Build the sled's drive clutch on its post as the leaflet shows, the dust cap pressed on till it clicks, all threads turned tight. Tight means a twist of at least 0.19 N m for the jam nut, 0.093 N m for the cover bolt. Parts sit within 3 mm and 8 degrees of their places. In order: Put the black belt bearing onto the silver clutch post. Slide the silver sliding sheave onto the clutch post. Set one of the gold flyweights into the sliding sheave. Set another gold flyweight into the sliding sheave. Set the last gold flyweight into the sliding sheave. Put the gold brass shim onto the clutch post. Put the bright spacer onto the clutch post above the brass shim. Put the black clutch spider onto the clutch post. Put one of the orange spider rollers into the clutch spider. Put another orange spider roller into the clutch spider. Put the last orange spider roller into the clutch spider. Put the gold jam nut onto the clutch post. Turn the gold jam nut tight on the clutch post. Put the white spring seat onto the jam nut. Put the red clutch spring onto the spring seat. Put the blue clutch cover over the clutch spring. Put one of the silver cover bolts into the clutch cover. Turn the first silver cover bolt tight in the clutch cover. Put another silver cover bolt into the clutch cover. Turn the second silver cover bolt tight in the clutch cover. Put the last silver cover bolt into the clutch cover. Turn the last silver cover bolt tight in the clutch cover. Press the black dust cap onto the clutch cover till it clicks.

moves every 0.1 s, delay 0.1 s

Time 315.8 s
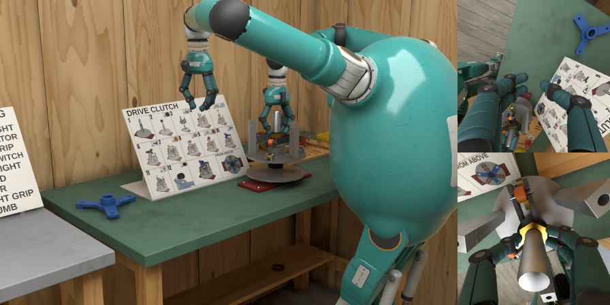C515 R540608713500600500589500546037t500473645i512527646m488527646e598536757 L480575645500600500411500546019t500519645i512483647m488483647e502513574

R500501500500508500500
R500501500500507500500
hold
Rt500516495i500486497m500485496
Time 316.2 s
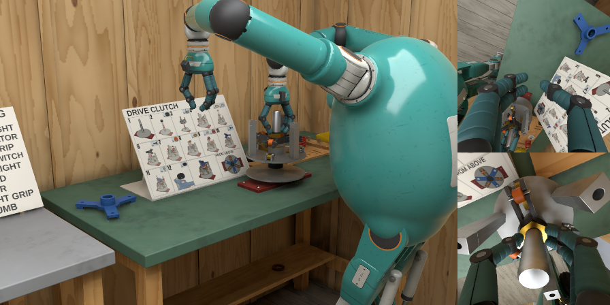C515 R540607712499600500592500539026t500480643i512522645m488523645e598536757 L480575645500600500411500546019t500519645i512483647m488483647e502513574

Rt500514496i500489498m500487497
R500504501500501500500t500510498i500491499m500490498
R500505501500503500500t500507498i500493499m500492498
R500505501500506500500t500504499i500495499m500494499
